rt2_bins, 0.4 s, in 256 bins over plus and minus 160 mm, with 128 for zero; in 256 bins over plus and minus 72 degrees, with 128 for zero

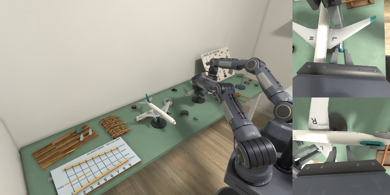R 618 -357 94, -7 24 -97, -1 -97 -24, 31. L 613 -256 88, 10 -53 -84, -98 8 -16, 18. Base. Camera -43 858 848, 65 -55 -53, -65 -76 -1

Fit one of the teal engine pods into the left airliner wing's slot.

0 128 128 128 128 128 128 182 128 127 128 128 128 128 226 128 128 128
